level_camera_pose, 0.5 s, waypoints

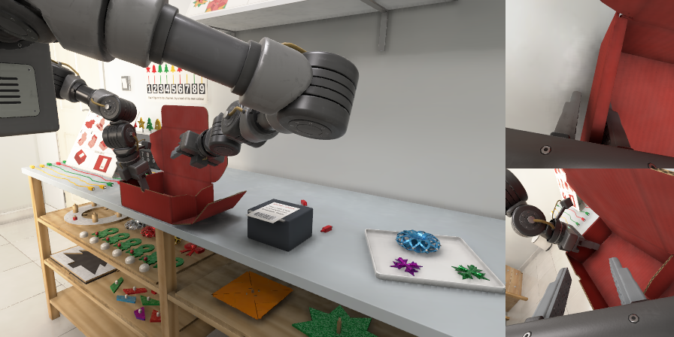R -183 176 885, -60 39 70, 79 43 44, 50. L -355 326 1053, 19 94 29, 79 3 -62, 24. Base. Camera 1149, 0 22 97, 100 -1 0
R454544471440539570579543544050 L411581513519594529579503438024 B500500500

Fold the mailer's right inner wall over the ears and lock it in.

R466543462456553573582556509050 L411583513520593531579504438024
